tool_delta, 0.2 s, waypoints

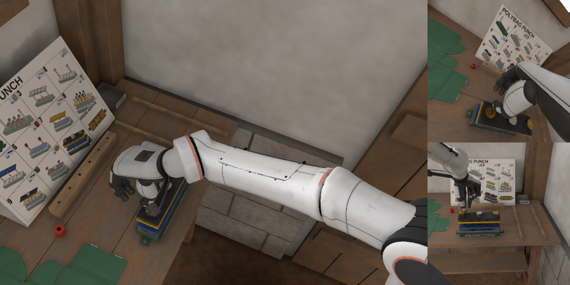R -82 867 498, 0 100 0, -85 0 53, 24, tips 17 47 175, 34 93 178, 9 93 178, -14 57 93, -30 55 84. Base. Camera 997, 10 78 62, 99 -12 0

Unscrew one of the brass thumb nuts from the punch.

R513492500500500503506t508494502i500500500m500500499r501500500l500500500 B500500500
